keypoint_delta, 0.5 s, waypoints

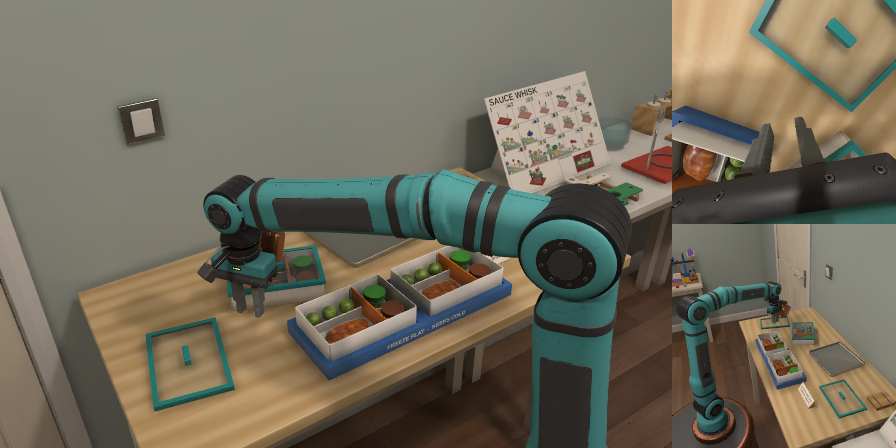R -191 718 915, 0 100 1, -93 0 38, 28. Base. Camera 812, -2 51 86, 100 4 0

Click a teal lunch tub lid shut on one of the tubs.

R386517460499501530496500469 B500499500
